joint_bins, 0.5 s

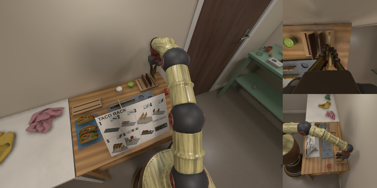R joints 10 48 14 56 0 62 -17, 794 -131 110, 0 0 -100, 13 -99 0, 5. Torso joints 255. Base. Camera 53 171 888, 57 -15 -80, -26 -97 0

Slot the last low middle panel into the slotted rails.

115 88 139 165 128 121 141 0 128 128 128 128
